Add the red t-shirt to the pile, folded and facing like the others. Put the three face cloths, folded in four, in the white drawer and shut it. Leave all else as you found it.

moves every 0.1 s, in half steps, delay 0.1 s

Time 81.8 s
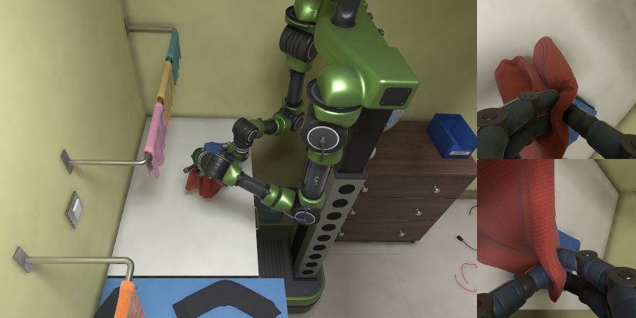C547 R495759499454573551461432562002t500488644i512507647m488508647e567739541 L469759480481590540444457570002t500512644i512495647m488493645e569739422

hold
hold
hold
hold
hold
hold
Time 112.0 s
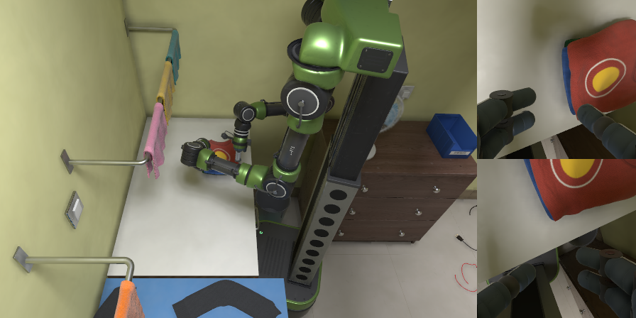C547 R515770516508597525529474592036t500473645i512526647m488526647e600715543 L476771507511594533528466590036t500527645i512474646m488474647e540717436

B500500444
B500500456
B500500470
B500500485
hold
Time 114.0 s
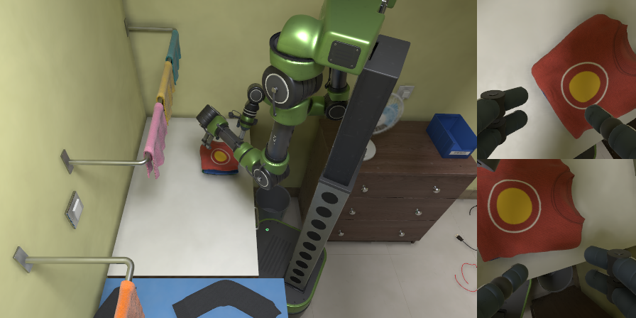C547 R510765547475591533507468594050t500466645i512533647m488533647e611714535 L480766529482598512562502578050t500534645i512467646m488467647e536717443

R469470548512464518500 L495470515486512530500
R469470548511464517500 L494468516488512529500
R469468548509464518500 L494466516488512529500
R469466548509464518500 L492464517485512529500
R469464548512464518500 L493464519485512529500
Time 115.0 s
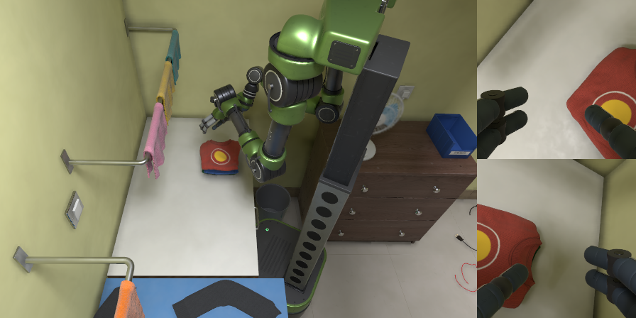C547 R497753566440576523472452583050t500466645i512533647m488533647e603716531 L476753536447584501565541564050t500534645i512467646m488467647e534716449

R467458548509464518500 L490456521485512529500
R467456548511464517500 L490456521485512529500
R465456549512464518500 L490456521487512528500
R464454547512464518500 L490456521488512529500
R464456547510464520500 L489456519488512529500
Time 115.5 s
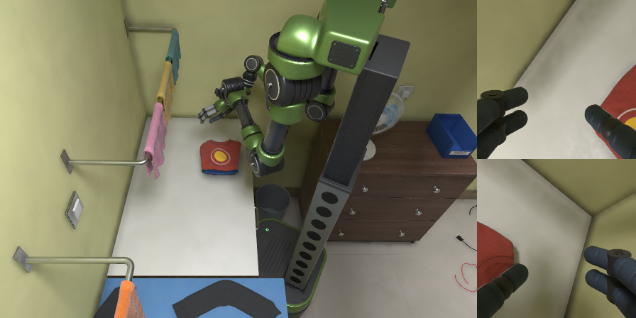C547 R489744576426567511459442570050t500466645i512533647m488533647e593717535 L473744540430572498560560553050t500534645i512467646m488467647e533716454

R464454547511466517500 L489454519485512529500
R463452546515474516500 L488452522486512526500
R462450544521482515500 L488450522486514523500
R462446541526490514500 L485444524485514521500
R462440541526494514500 L485438524486516519500
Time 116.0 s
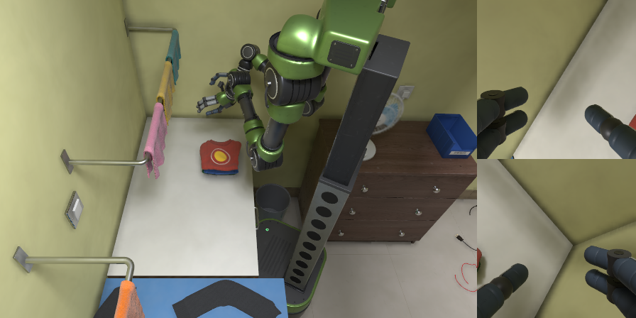C547 R481735586418557500453431555050t500466645i512533647m488533647e583717543 L470735545418557499551575542050t500534645i512467646m488467647e532715459

R461432540528496513500 L483434525486516519500
R460426541529498515500 L480428528486516519500
R458422542529498515500 L479424530486516519500
R457418540529498515500 L477418531486516519500
R457414540529496515500 L477414531486516519500
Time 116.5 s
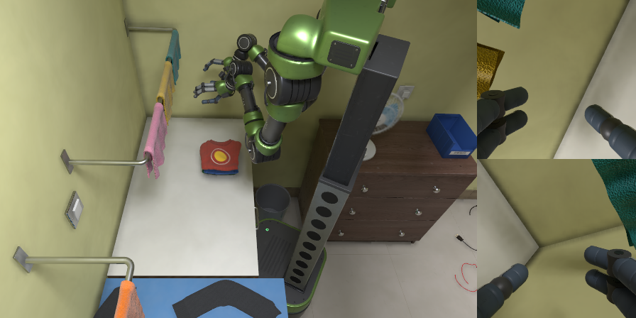C547 R472720596412547508459417537050t500466645i512533647m488533647e575715549 L466720551411545504544586527050t500534645i512467646m488467647e530712469

R457412540529496515500 L477412534486516519500
R457408540529498515500 L475408535486516519500
R456404538529498515500 L474404536485516517500
R456400538530498514500 L474402536485516517500
R456400538528498513500 L472400537487516516500
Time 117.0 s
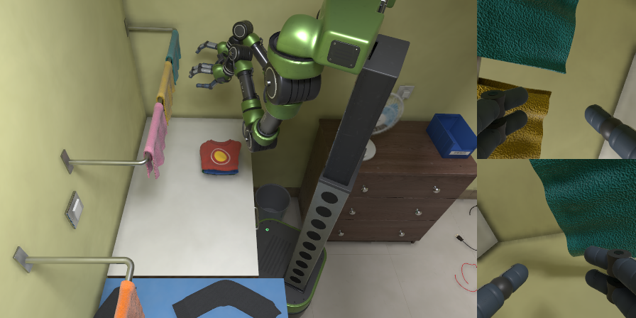C547 R464703604408537514466408520050t500466645i512533647m488533647e567713555 L461703559407535510536592515050t500534645i512467646m488467647e528708477

R458404534526498511500 L474406534488516518500
R463414531524498511500 L476414530489514517500
R471430521518498510500 L482432524492512513500
R479448516514498507500 L488448518494508509500
R488466508 L494468509
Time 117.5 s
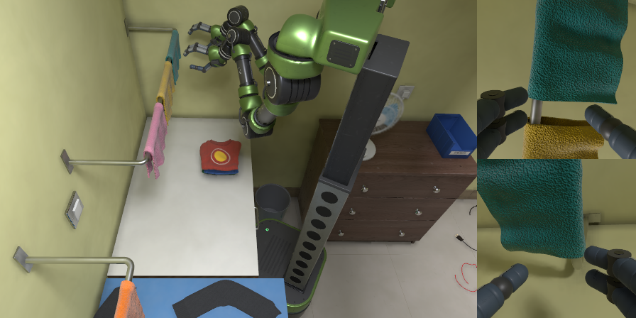C547 R455684612405526518474403502050t500466645i512533647m488533647e556707562 L455684567405525517526597502050t500534645i512467646m488467647e524702489

L497482502
R499492498
hold
hold
hold
hold
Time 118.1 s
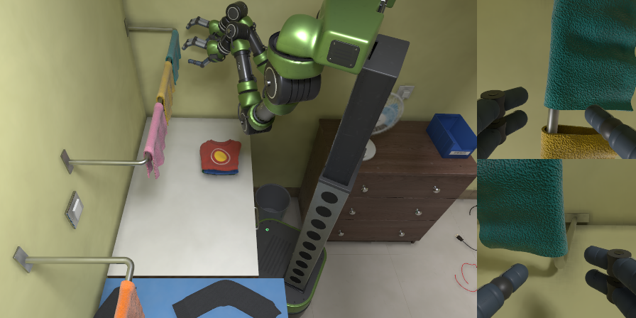C547 R453681613405524518476403500050t500466645i512533647m488533647e555707563 L454681568405524518525597501050t500534645i512467646m488467647e524701490

hold
R501498494 L501500494
hold
hold
L501498494
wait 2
R498498497t500501500i500499500m500499500 L498498497t500499500m500501500
R495498496502500499500t500509499i500493499m500493499 L493498497499500498500t500491498i500507499m500507498
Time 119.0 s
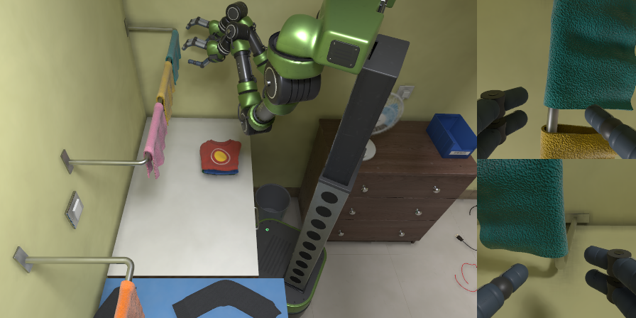C547 R453681612405524518476403500050t500466645i512533647m488533647e555707563 L454681567405524518525597501050t500534645i512467646m488467647e524701490

R488498496501500497500t500503500i500497500m500497500 L488498496501500497500t500497500i500503500m500504500
R482498495501502494500t500508499i500493499m500493499 L483498496499500496500t500492499i500506499m500507499
R478498495501502494500t500517495i500486497m500486497 L478500495500500493500t500482495i500514497m500514497
R473498496500500493500t500499500i500501500m500500501 L475500497500500493500t500497500i500503500m500502500
R473500496502500492500t500493502i500505501m500505501 L475502497500500493500t500507502i500496501m500495501
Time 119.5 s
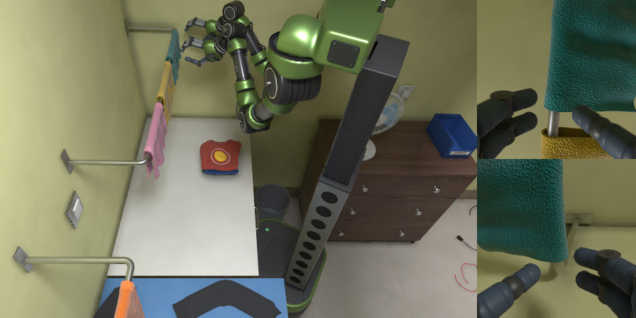C547 R450681612405526519473404499024t500481643i512521645m488521645e553706564 L451681567405527518527596501023t500519642i512478645m488479645e522700491

R472500497502500492500 L473502499500500493500i500493502
R473502499502500492500m500503500 L473502499502500492500
R473502499502500492500 L473502499501502490500
R473502499500500493500 L473502499
R473502499500500493500 L473504499500500493500
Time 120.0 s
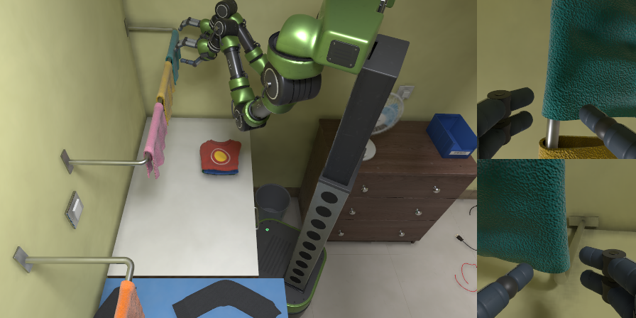C547 R444682613407532519467405499041t500471646i512528646m488528646e547702565 L446682568407532519533594501040t500529645i512472646m488472646e518698492

R474504500 L474504500
R475504502501500494500 L474506500501500494500
R475506502 L474506500499500496500
R475508502499500496500 L475506502499500496500
R477506501499500496500 L477508501499500496500
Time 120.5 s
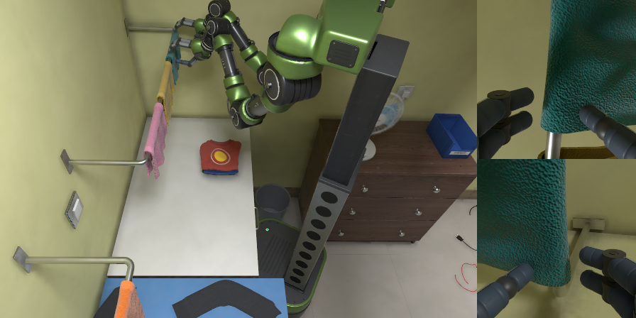C547 R438684614408536519464407499041t500471646i512528646m488528646e542699566 L439684569408536518537593501040t500529645i512472646m488472646e514696493

R479506501 L479506501
R484504501501500497500 L484506501501500497500
R490504499 L488504500
R494500499
R498500497
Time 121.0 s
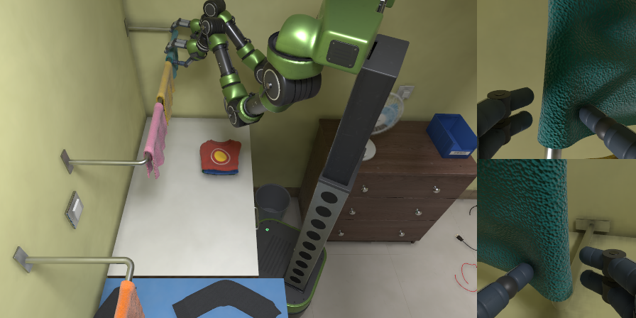C547 R435685614409537519462408499041t500471646i512528646m488528646e540697567 L436685570409538518538592501040t500529645i512472646m488472646e512695494

hold
hold
hold
hold
hold
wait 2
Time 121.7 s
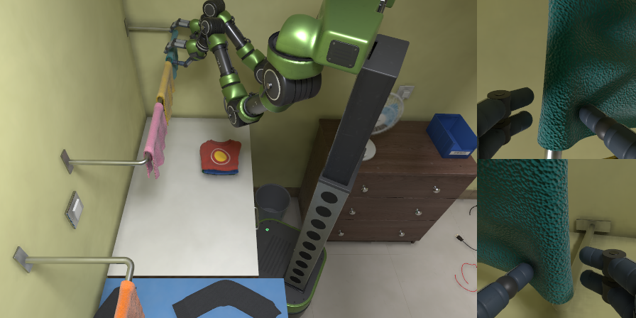C547 R435685614409537519462408499041t500471646i512528646m488528646e540697567 L436685570409538518538592501040t500529645i512472646m488472646e512695494

hold
Rt500505500i500496500m500495500 Lt500495500i500505500m500504500
hold
Rt500505500i500496500 Lt500495500i500505500m500504500
Rt500505500i500496500m500496500 Lt500495500i500505500m500504500
Rt500505500i500496500m500496500 Lt500495500i500505500m500504500
Rt500505500i500496500m500496500 Lt500495500i500505500m500504500
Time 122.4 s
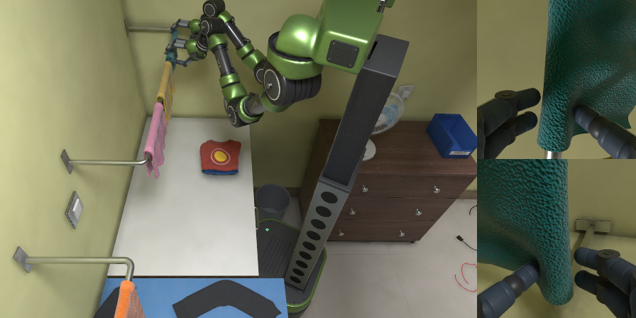C547 R435685614409537519462408499027t500478646i512523646m488522646e540697567 L436685570409538518538592501026t500522645i512479646m488477646e512695494

Rt500505500i500496500m500496500 Lt500495500i500505500m500504500
Rt500505500i500496500m500496500 Lt500495500i500505500m500504501
Rt500506499i500496500m500495500 Lt500494500i500505500m500504501
Rt500507499i500496500m500495500 Lt500499499i500506499m500505500
Rt500502499i500495500m500494500 Li500507499m500507499
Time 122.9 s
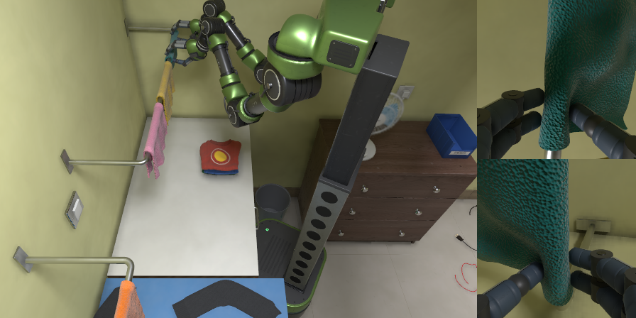C547 R435685614409537519462408499020t500481646i512518647m488518647e540697567 L436685570409538518538592501021t500520647i512482648m488481648e512695494

Ri500495500m500494499 Li500507499m500507499
Ri500494500m500493499 Li500507499m500507499
Ri500493499m500493499 Lt500498500i500502499m500507499
Rt500503499i500493499m500498499 Lt500496499i500505498m500504498
Ri500497499m500497499 Lt500492497i500508497m500508497
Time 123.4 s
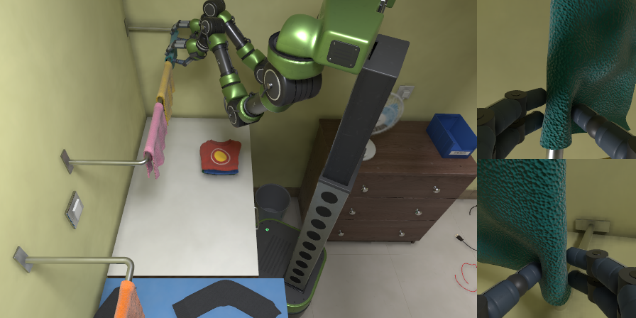C547 R435685614409537519462408499020t500479646i512516648m488517648e540697567 L436685570409537518538592501020t500520646i512484647m488483648e512695494

Rt500508498i500494498m500493498 Lt500488496i500511496m500511496
Rt500512496i500490496m500490497 Lt500487496i500512496
Rt500514495i500488496m500488496 Lt500488496
hold
hold
Ri500489496
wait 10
R502500496 L502500496
R505498497 L504498495
R507498496
R508496495 L507498496m500512496
L508496495
R511496495 L510496493
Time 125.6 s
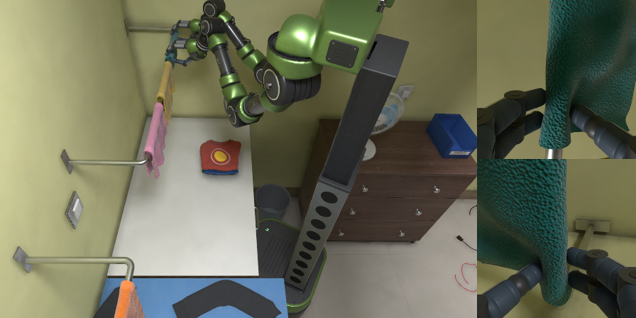C547 R435685614409537519462408499018t500481646i512516648m488516647e540697567 L436685570409538518538592501019t500520645i512484648m488483648e512695494

R511496495 L510496493
R511494495 L511496495
R508496495 L508496495
R506496494t500511496 L505498497
Ri500489496 L501502497
